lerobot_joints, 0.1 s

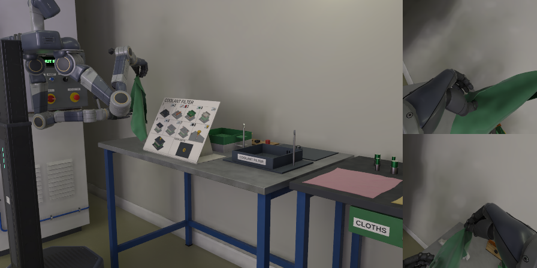R joints 55 56 -48 120 60 -70 27, 499 -138 1247, 36 46 -81, 84 22 50, 0, tips 14 51 123, 22 55 127, 3 52 128, -13 47 122, -28 49 109. L joints -19 7 -42 88 95 64 -3, 480 -73 1051, 82 -57 0, -57 -82 -1, 29, tips 15 -25 125, 21 -69 125, 4 -69 125, -12 -70 122, -28 -71 109. Torso joints 682. Base. Camera -669 -1868 1270, 68 71 -17, 72 -69 -1
{"right_j1.pos": 54.6, "right_j2.pos": 56.5, "right_j3.pos": -48.5, "right_j4.pos": 120.2, "right_j5.pos": 60.0, "right_j6.pos": -70.4, "right_j7.pos": 27.2, "right_grip.pos": 0, "right_thumb_x.pos": 13.8, "right_thumb_y.pos": 50.9, "right_thumb_z.pos": 123.1, "right_index_x.pos": 21.7, "right_index_y.pos": 54.8, "right_index_z.pos": 126.7, "right_middle_x.pos": 2.5, "right_middle_y.pos": 51.5, "right_middle_z.pos": 128.1, "right_ring_x.pos": -12.5, "right_ring_y.pos": 47.1, "right_ring_z.pos": 121.8, "right_little_x.pos": -27.8, "right_little_y.pos": 49.0, "right_little_z.pos": 108.7, "left_j1.pos": -19.4, "left_j2.pos": 6.6, "left_j3.pos": -42.1, "left_j4.pos": 87.9, "left_j5.pos": 95.4, "left_j6.pos": 63.7, "left_j7.pos": -3.1, "left_grip.pos": 31, "left_thumb_x.pos": 15.0, "left_thumb_y.pos": -24.8, "left_thumb_z.pos": 124.6, "left_index_x.pos": 20.6, "left_index_y.pos": -69.3, "left_index_z.pos": 125.0, "left_middle_x.pos": 3.9, "left_middle_y.pos": -69.1, "left_middle_z.pos": 125.4, "left_ring_x.pos": -12.3, "left_ring_y.pos": -69.6, "left_ring_z.pos": 122.0, "left_little_x.pos": -27.7, "left_little_y.pos": -71.5, "left_little_z.pos": 109.3, "t1.pos": 681.5, "forward.pos": 0.0, "left.pos": 0.0, "turn_left.pos": 0.0}

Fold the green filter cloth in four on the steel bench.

{"right_j1.pos": 54.6, "right_j2.pos": 56.4, "right_j3.pos": -48.5, "right_j4.pos": 120.2, "right_j5.pos": 60.0, "right_j6.pos": -70.4, "right_j7.pos": 27.2, "right_grip.pos": 0, "right_thumb_x.pos": 21.6, "right_thumb_y.pos": 91.2, "right_thumb_z.pos": 96.4, "right_index_x.pos": 19.0, "right_index_y.pos": 26.5, "right_index_z.pos": 112.4, "right_middle_x.pos": 5.4, "right_middle_y.pos": 34.4, "right_middle_z.pos": 118.0, "right_ring_x.pos": -12.5, "right_ring_y.pos": 47.2, "right_ring_z.pos": 121.6, "right_little_x.pos": -27.8, "right_little_y.pos": 49.4, "right_little_z.pos": 108.7, "left_j1.pos": -19.1, "left_j2.pos": 7.3, "left_j3.pos": -41.6, "left_j4.pos": 87.3, "left_j5.pos": 96.0, "left_j6.pos": 62.9, "left_j7.pos": -3.1, "left_grip.pos": 31, "left_thumb_x.pos": 15.1, "left_thumb_y.pos": -24.6, "left_thumb_z.pos": 124.7, "left_index_x.pos": 20.6, "left_index_y.pos": -69.9, "left_index_z.pos": 125.1, "left_middle_x.pos": 3.9, "left_middle_y.pos": -69.7, "left_middle_z.pos": 125.4, "left_ring_x.pos": -12.3, "left_ring_y.pos": -69.6, "left_ring_z.pos": 122.0, "left_little_x.pos": -27.7, "left_little_y.pos": -71.6, "left_little_z.pos": 109.3, "t1.pos": 681.5, "forward.pos": 0.0, "left.pos": -0.1, "turn_left.pos": 0.0}
